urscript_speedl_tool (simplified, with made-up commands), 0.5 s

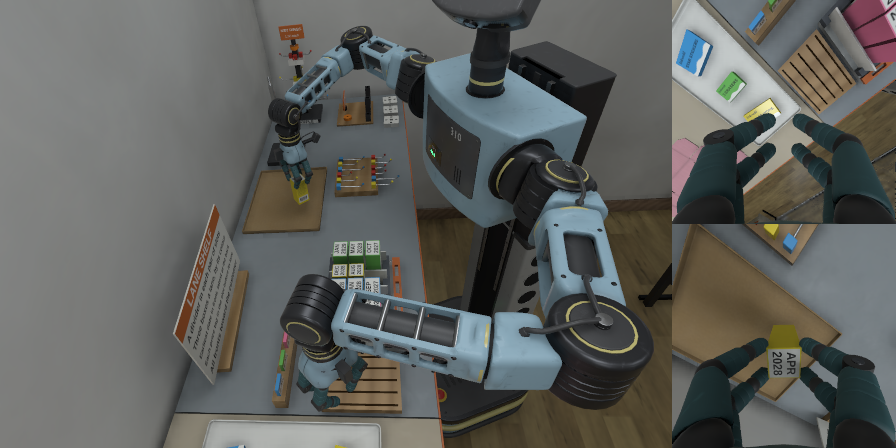R -203 727 953, -3 100 1, 54 2 -84, 31, tips 19 -24 130, 19 24 130, -19 24 131, -19 -23 131. L -77 639 279, 0 100 0, 75 0 66, 17, tips 19 16 131, 19 -16 131, -19 -17 131, -19 16 131. Base. Camera 1656, -8 70 71, 99 12 0

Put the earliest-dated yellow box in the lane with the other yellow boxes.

right: speedl(in_tool([-0.033, 0.156, -0.051, 0.06, -0.03, -1.58]), a=5)
right: rq_move(218)
right: set_thumb([0.000, 0.000, 0.000])
right: set_index([0.000, 0.000, 0.000])
right: set_middle([0.000, 0.000, 0.000])
right: set_ring([0.000, 0.000, 0.000])
left: speedl(in_tool([-0.001, 0.000, 0.000, 0.00, 0.00, 0.00]), a=5)
left: rq_move(216)
left: set_thumb([0.000, 0.000, 0.000])
left: set_index([0.000, 0.000, 0.000])
left: set_middle([0.000, 0.000, 0.000])
left: set_ring([0.000, 0.000, 0.000])
set_base([0.000, 0.000, 0.000])
